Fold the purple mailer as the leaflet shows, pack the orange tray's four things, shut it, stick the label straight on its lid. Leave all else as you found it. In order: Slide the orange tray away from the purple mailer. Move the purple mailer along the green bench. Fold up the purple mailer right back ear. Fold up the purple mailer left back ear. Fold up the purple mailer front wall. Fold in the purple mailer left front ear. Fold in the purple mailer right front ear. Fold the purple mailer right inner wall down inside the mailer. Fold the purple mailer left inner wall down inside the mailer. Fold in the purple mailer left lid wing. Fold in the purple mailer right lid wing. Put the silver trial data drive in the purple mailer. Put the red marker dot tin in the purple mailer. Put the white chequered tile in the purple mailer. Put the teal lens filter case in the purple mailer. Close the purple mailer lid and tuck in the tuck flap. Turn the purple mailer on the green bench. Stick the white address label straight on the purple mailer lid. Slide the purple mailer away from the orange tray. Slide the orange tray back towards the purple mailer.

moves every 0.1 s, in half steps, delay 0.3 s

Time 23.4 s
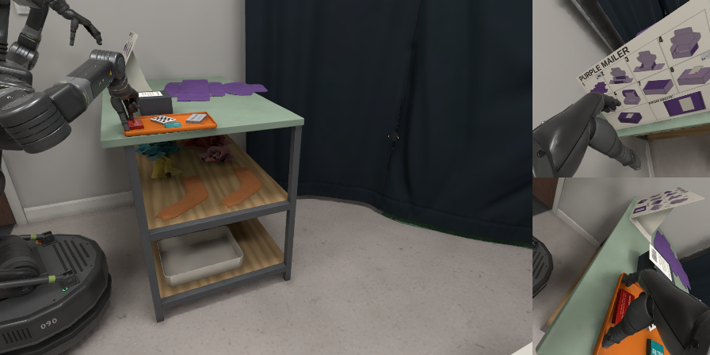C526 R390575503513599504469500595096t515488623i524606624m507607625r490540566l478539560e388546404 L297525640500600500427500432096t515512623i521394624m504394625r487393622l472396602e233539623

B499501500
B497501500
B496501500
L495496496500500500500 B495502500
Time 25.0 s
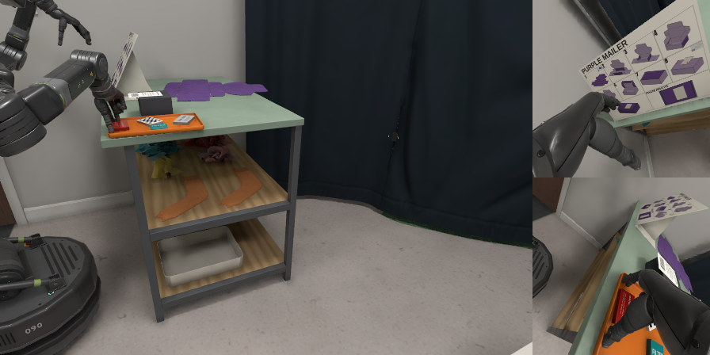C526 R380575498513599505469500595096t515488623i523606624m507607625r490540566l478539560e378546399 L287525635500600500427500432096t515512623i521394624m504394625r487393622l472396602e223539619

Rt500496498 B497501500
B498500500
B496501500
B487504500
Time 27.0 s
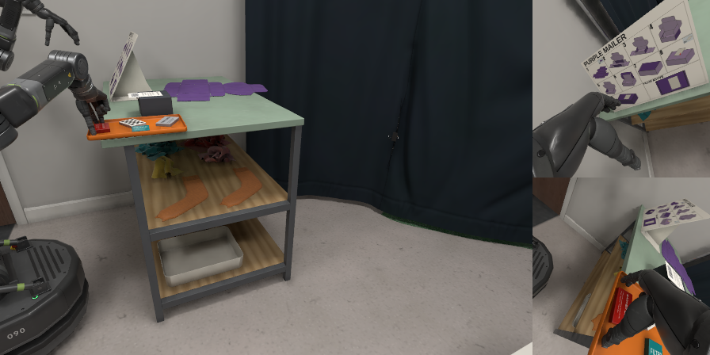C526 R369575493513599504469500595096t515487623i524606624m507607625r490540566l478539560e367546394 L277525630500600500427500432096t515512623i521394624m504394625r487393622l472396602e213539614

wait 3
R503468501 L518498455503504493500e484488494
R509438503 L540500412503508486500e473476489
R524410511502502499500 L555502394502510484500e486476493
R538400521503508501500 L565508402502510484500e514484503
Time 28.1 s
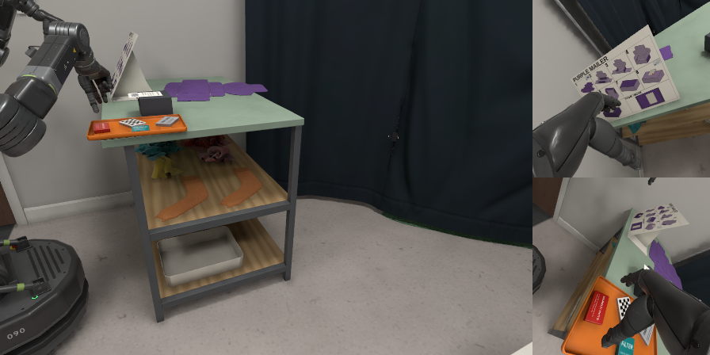C526 R375556497513599506473498596096t515487623i524606624m507607625r490540566l478539560e376547403 L290526609511599503423510437096t515512623i521394624m504394625r487393622l472396602e211535612

R509486616517552503500 L608518479502510482500
R507490620517552503500 L602518483503510483500e562512507
R507494620517552503500 L563510490502506489500e535506503
R507492620517552503500 L521502496
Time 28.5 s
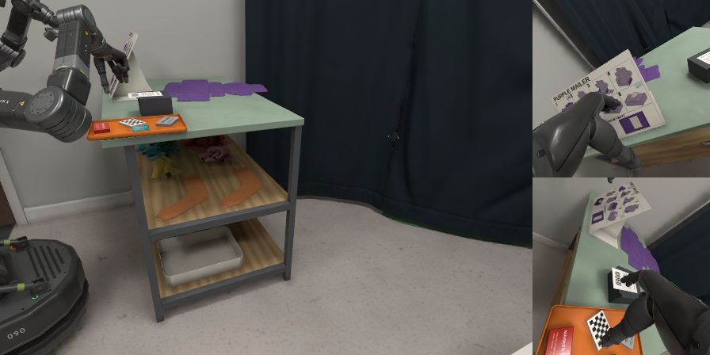C526 R381547518512599511509488599096t515487623i524606624m507607625r490540566l478539560e388547425 L313530601523597502420520444096t515512623i521394624m504394625r487393622l472396602e224535615

R506492618517552503500e503474620
R504494612516548502500
R503496570512532500500
R501500523
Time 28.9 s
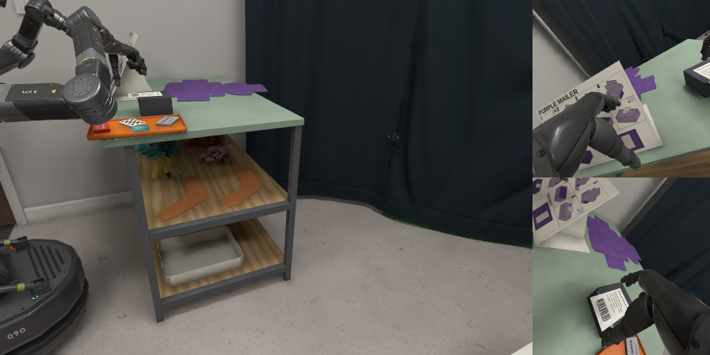C526 R383545547513598517550478584096t515487623i524606624m507607625r490540566l478539560e393543456 L325532599529596503419526447096t515512623i521394624m504394625r487393622l472396602e233536616

R502500499
hold
hold
hold
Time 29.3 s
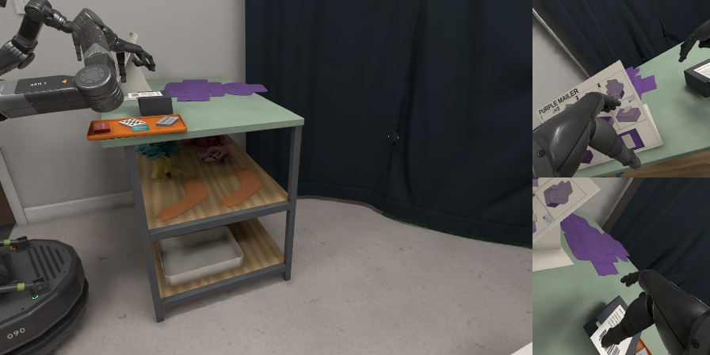C526 R383545557516597520561474575096t515487623i524606624m507607625r490540566l478539560e392541465 L325532599529596502419526447096t515512623i521394624m504394625r487393622l472396602e233536616

R500500500
hold
L498496497
hold
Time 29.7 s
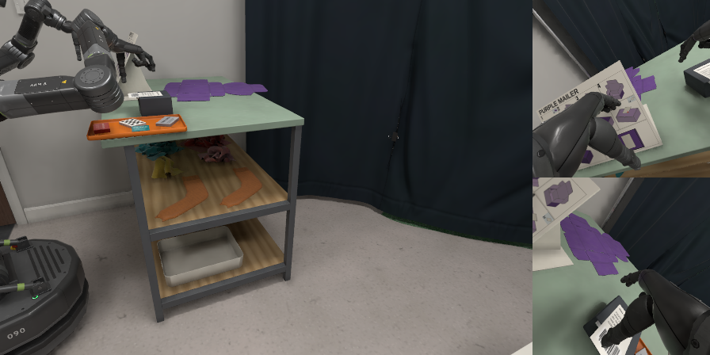C526 R384545557516597520561474575096t515487623i524606624m507607625r490540566l478539560e392541465 L325532599529596502419526447096t515512623i521394624m504394625r487393622l472396602e233536616

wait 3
R499498498 B499497501
B497489504
B493478509
B490467513
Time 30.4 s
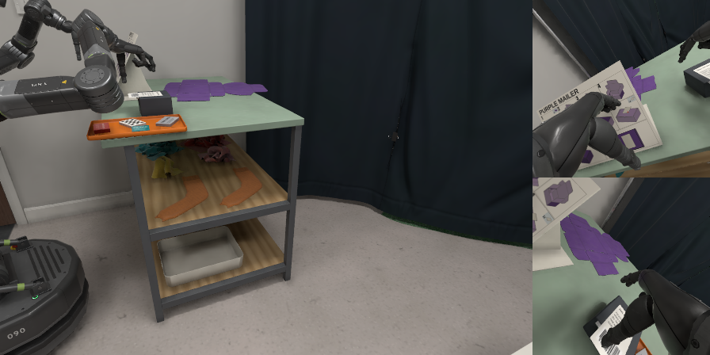C526 R384545557516597520561474575096t515487623i524606624m507607625r490540566l478539560e392541465 L325532599529596502419526447096t515512623i521394624m504394625r487393622l472396602e233536616

B487457516
B484449520
B483443522
B482439524
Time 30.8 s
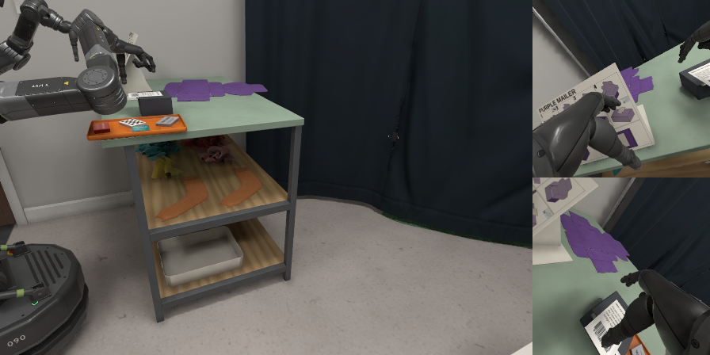C526 R386545551516597521558474577096t515487623i524606624m507607625r490540566l478539560e396541460 L326532591529596503421526445096t515512623i521394624m504394625r487393622l472396602e234536608

B481437525
B481437525
B482439523
B483443522
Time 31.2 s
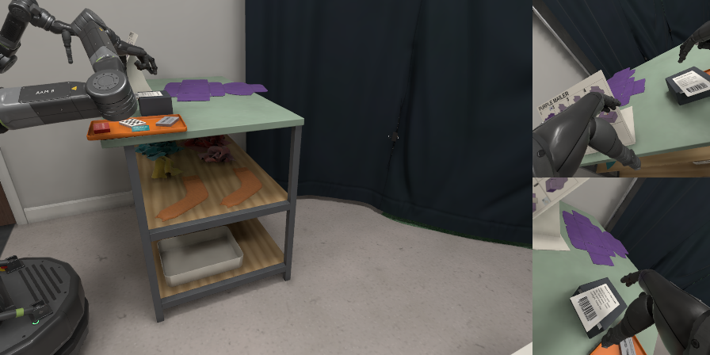C526 R393545536514597522553474581096t515487623i524606624m507607625r490540566l478539560e408541447 L330532572529596505425526439096t515512623i521394624m504394625r487393622l472396602e236536584

B485449520
B487456517
B490466513
B493476510
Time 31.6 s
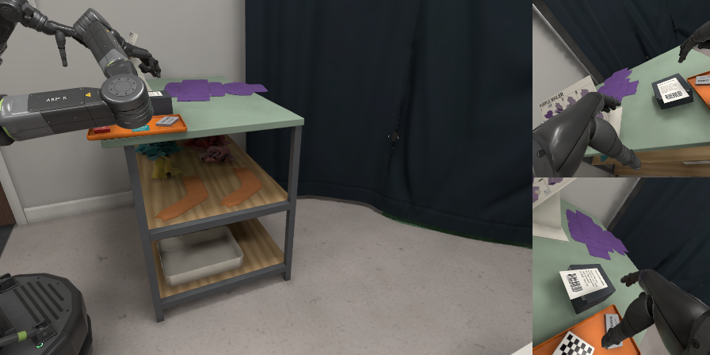C526 R401545521513597523547474584096t515487623i524606624m507607625r490540566l478539560e423541434 L336532553528596507429526434096t515512623i521394624m504394625r487393622l472396602e241536558

B496488505
B499495502
B501496503
B503491507
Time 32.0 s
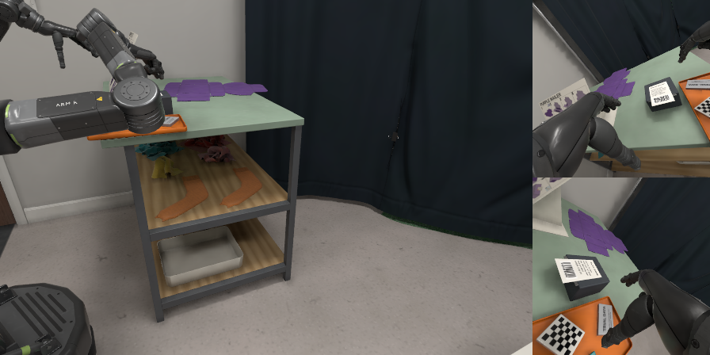C526 R406545514512597523544474586096t515487623i524606624m507607625r490540566l478539560e432541427 L340532543528596509432526432096t515512623i521394624m504394625r487393622l472396602e245536543

B504485511
B506479514
B507474517
B509470521
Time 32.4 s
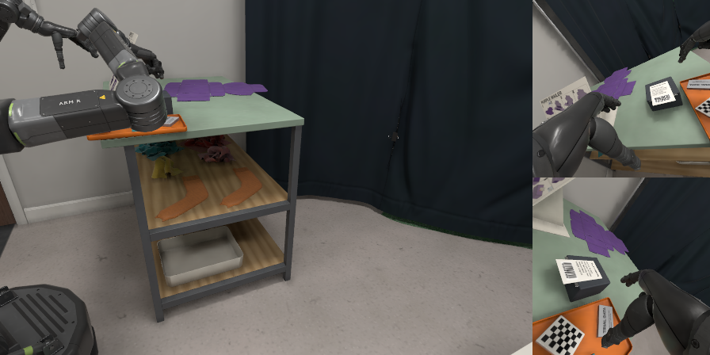C526 R406545515512597523543474587096t515487623i524606624m507607625r490540566l478539560e434541427 L339532544528596509433526431096t515512623i521394624m504394625r487393622l472396602e246536541

B510465524
B512461527
B513457530
B515453533
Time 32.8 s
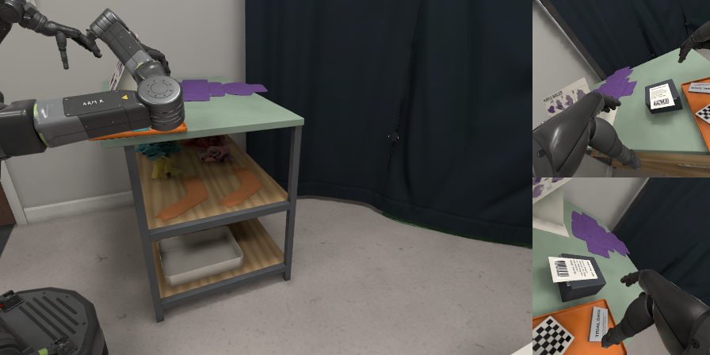C526 R412545517510597524538474589096t515487623i524606624m507607625r490540566l478539560e444541430 L344532542528596510437526427096t515512623i521394624m504394625r487393622l472396602e250536534

B516449536
B517445538
L502498499 B518441540
B519439542
